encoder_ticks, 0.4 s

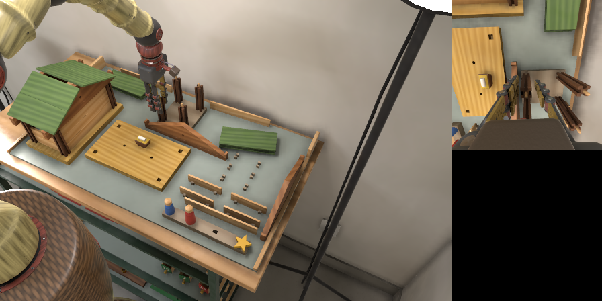R joints -21 40 26 75 0 38 -85, 650 243 111, 0 0 -100, 96 29 0, 38. Torso joints 373. Base. Camera 95 -572 1025, 47 43 -77, 68 -73 0
1805,2504,2343,2901,2045,2486,1080,38,373,0,0,2048

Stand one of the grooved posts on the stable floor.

1805,2504,2343,2900,2045,2487,1080,0,373,0,0,2048
